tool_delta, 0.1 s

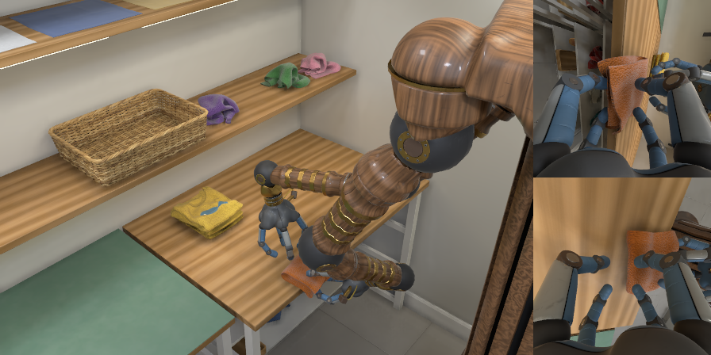R 35 1136 1290, 20 97 -13, 21 -17 -96, 66, tips 0 -43 179, 42 0 179, 0 43 179, -42 0 179. L 137 1184 1209, -77 42 48, -63 -64 -44, 70, tips 0 44 179, 45 0 179, 0 -45 179, -45 0 179. Base. Camera 1196, -2 55 83, 100 3 0

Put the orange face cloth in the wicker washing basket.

R508508499495506500501t500500500i500500500m500500500r500500500 L500500500t500500500i500500500m500500500r500500500 B500500500
